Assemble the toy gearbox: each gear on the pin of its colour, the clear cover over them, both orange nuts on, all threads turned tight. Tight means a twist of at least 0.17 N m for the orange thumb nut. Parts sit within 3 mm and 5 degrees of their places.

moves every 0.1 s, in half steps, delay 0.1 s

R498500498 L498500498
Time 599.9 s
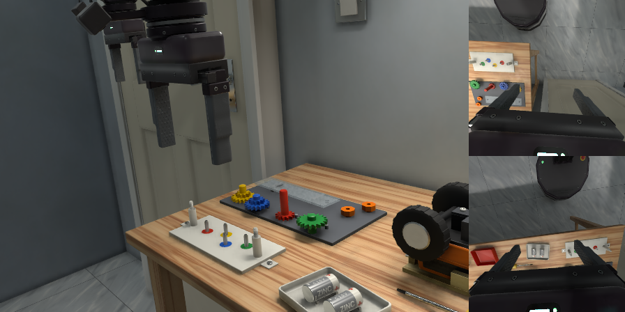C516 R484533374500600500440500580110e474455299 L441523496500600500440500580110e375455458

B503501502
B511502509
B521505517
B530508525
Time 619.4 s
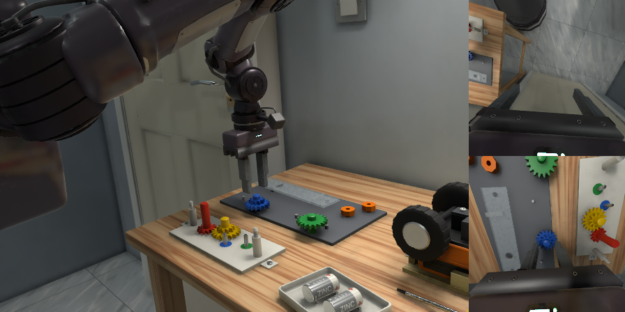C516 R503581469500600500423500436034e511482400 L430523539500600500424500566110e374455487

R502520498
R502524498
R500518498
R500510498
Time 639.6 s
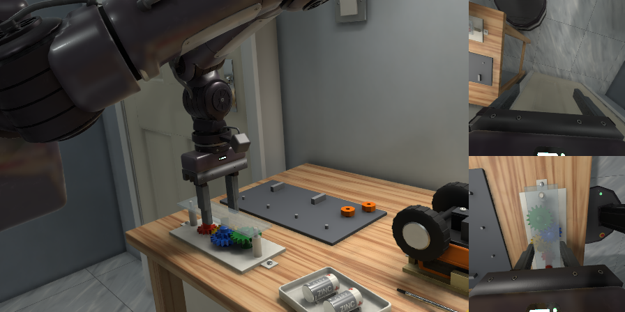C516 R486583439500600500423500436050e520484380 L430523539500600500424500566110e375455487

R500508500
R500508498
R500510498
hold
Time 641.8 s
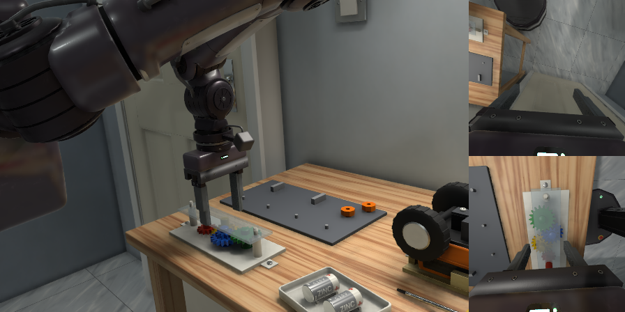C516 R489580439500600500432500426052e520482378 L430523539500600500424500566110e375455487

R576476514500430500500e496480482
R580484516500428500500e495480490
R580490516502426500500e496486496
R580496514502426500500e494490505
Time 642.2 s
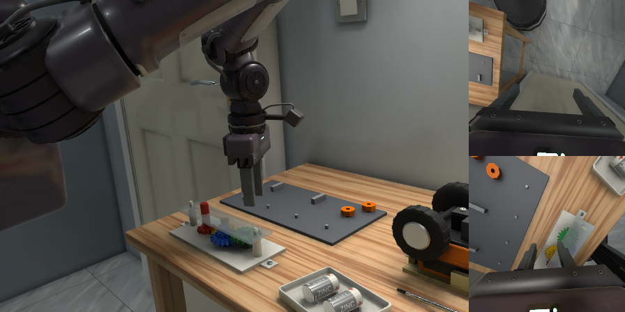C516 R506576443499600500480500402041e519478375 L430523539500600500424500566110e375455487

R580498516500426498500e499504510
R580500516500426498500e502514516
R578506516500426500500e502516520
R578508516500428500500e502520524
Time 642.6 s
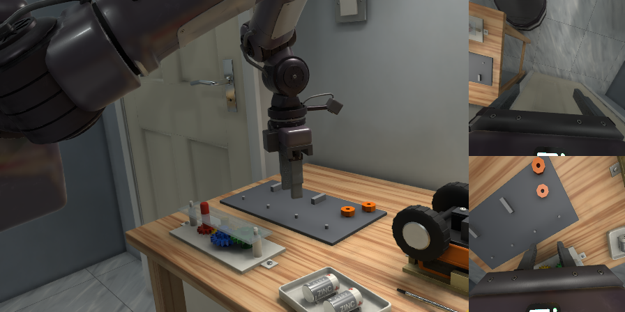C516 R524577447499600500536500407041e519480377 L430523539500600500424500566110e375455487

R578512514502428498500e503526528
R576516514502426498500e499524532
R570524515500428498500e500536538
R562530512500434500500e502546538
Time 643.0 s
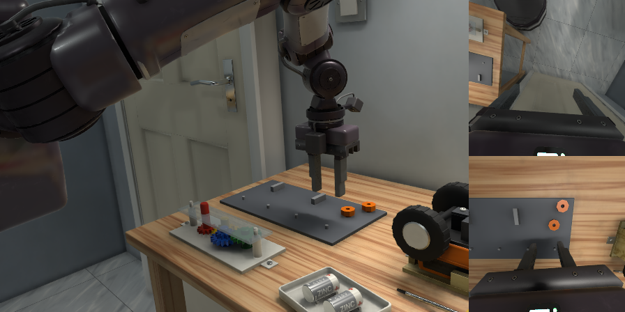C516 R541581451500600500579500439041e520485383 L430523539500600500424500566110e375455487

R541532506500450500500
R518524502502468498500
R502512500502484498500
hold
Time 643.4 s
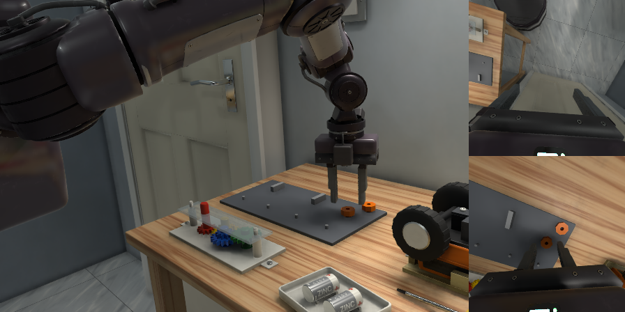C516 R547587452500600500592500462041e520490386 L430523539500600500424500566110e374455487

R498498498500500500500
hold
hold
R498512498e501520510
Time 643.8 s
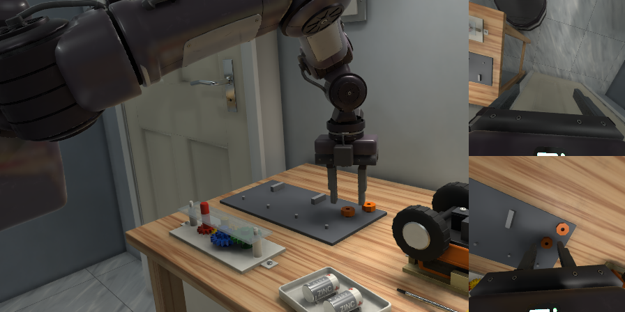C516 R547587452500600500593500462041e520490387 L430523539500600500424500566110e374455487

R498524498e503530510
R500526498e503528508
R498522498500500500479
R498512498
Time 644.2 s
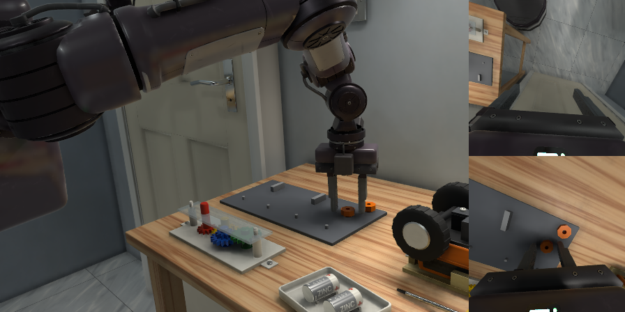C516 R547592452500600500592500462041e521495387 L431523539500600500424500566110e374455487

R498502498
hold
hold
hold
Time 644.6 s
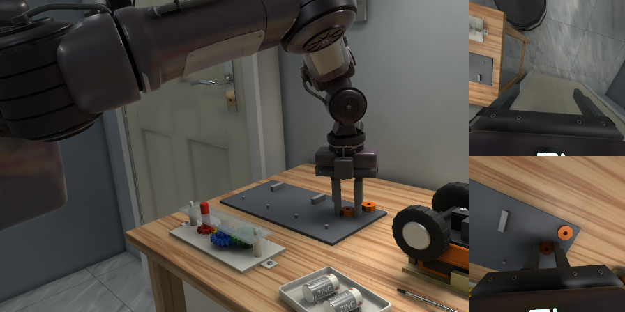C516 R547593452500600500592500462025e521495387 L430523539500600500424500566110e374455487

R498496498
R498484498500498500500
R496468496500490500494
R478456484500466500500
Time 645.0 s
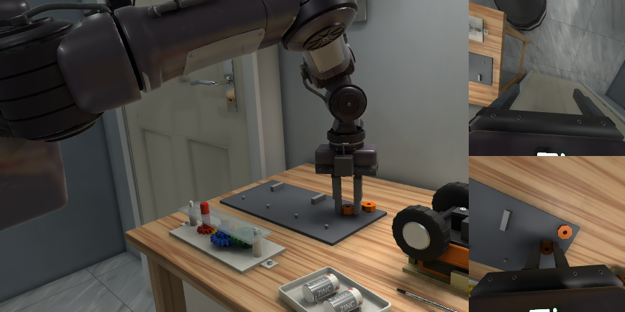C516 R547589452500600500594500465024e521493386 L430523539500600500424500566110e374455487

R459454470500444500500
R448458461500434500500
R444466459500432500500
R441474458500432500500
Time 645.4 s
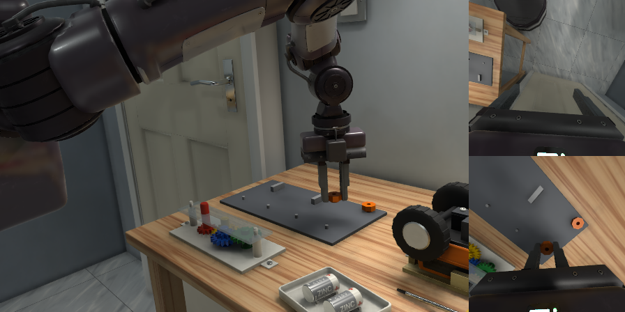C516 R536580445501600500599499512024e522485376 L430523539500600500424500566110e374455487

R439480458498432502500
R439482456498432502500e497478466
R437484456500432500500e495476466
R437486456500432500500
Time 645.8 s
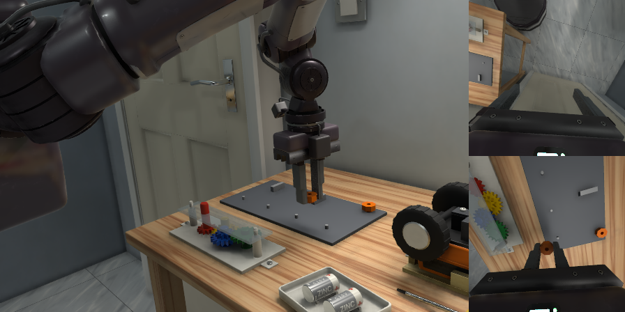C516 R523577436500600500580500560024e521479366 L430523539500600500424500566110e375455487

R437490456500432500500
R437494456498432500500
R437498456498432502500e503508474
R439504458500434502500e505516473
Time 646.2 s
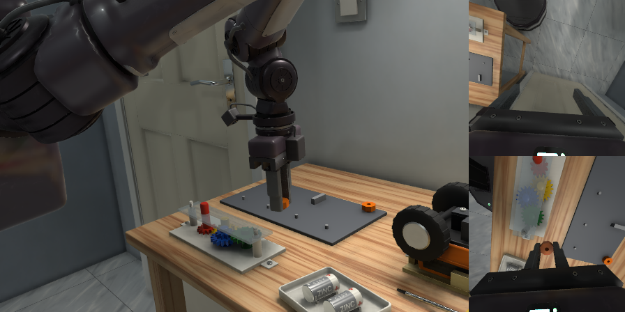C516 R509575426500600500538500592024e521478358 L430523539500600500424500566110e375455487

R446510461500440500500
R463514474500456500500
R480516486500472500500
R491510493498486500500
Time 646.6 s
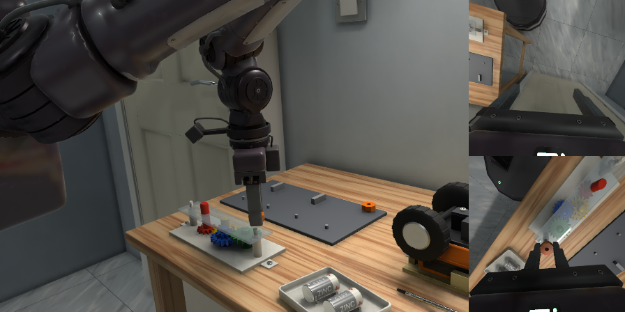C516 R501578420500600500504500600024e521480355 L430523539500600500424500566110e375455487

hold
hold
hold
R498498500502498500500
R498502500502486500500
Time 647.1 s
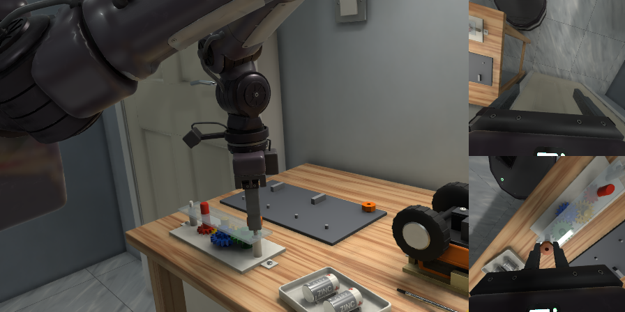C516 R501579420500600500502500600024e521480355 L430523539500600500424500566110e375455487

R500504500500474500500
R500506500500480500500
R498508500
R498510498
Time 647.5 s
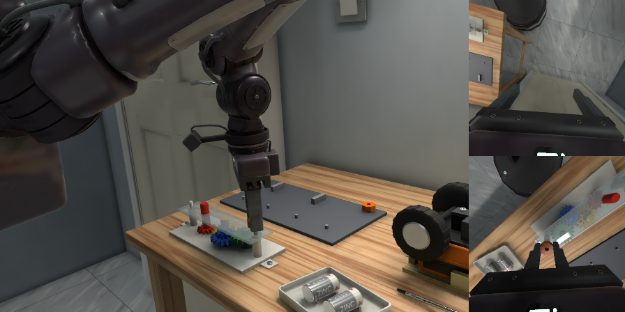C516 R501580420500600500489500599024e522481356 L430523539500600500424500566110e375455487

R500508498
hold
hold
hold
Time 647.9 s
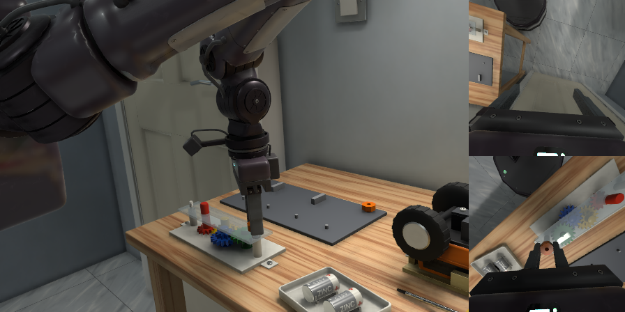C516 R501581420500600500489500599024e522481356 L430523539500600500424500566110e375455487

R498502498500548500500
R498500498500596500500e502508504
R498500498500612500500
R498500498500608500500
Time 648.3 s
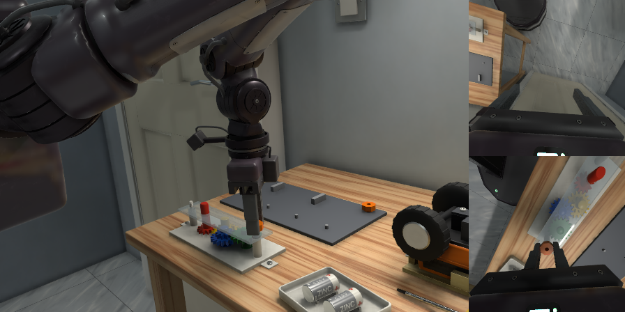C516 R501581420500600500544500590024e522482356 L430523539500600500424500566110e375455487

R498500500500582500500
R500500500500554500500e501502506
R500500500502540500500
R500500500500538500500
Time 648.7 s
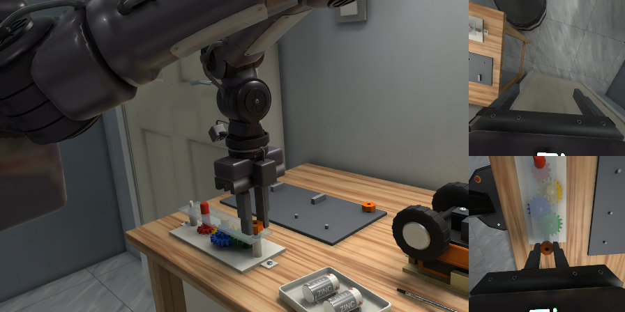C516 R501581420500600500581500559024e523484356 L430523539500600500424500566110e375455487

R500500500500538500500
R498500500502542500500
R500500500502568500500
R500500500500598500500e502506504
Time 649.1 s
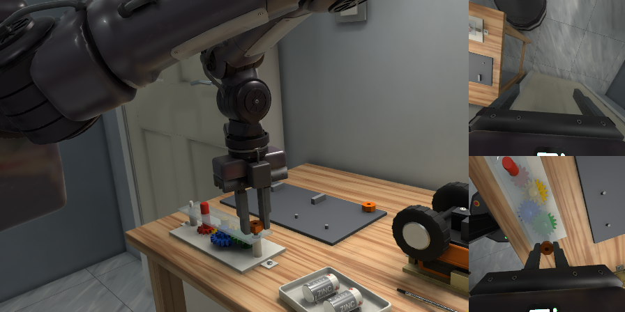C516 R501581420500600500597500524024e523486355 L430523539500600500424500566110e375455487

R500500500500612500500
R500500500502614500500
R500500500502612500500e502508500
R500500500500612500500
